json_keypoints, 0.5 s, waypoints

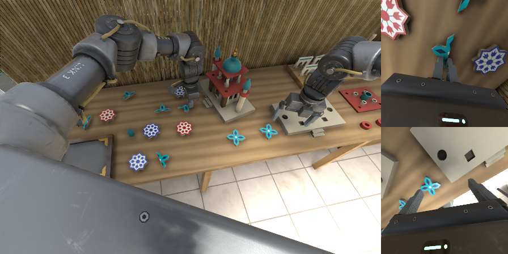R 601 -241 87, 0 0 -100, 5 -100 0, 110. L 617 177 21, -1 0 -100, 83 56 -1, 9. Base. Head 17 57. Camera 117 20 640, 51 16 -84, 30 -96 0
{"right": {"points": [600.9, -240.9, 207.0, 597.5, -176.0, 87.0, 604.2, -305.8, 87.0]}, "left": {"points": [618.4, 177.2, 140.5, 629.1, 184.8, 20.4, 605.1, 168.5, 20.7]}, "base": [0.0, 0.0, 0.000], "head": [0.300, 1.002]}

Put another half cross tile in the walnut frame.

{"right": {"points": [600.9, -240.7, 207.1, 597.5, -175.8, 87.1, 604.2, -305.6, 87.1]}, "left": {"points": [591.7, 207.7, 187.6, 599.2, 212.7, 67.5, 582.4, 201.4, 67.7]}, "head": [0.300, 1.000]}
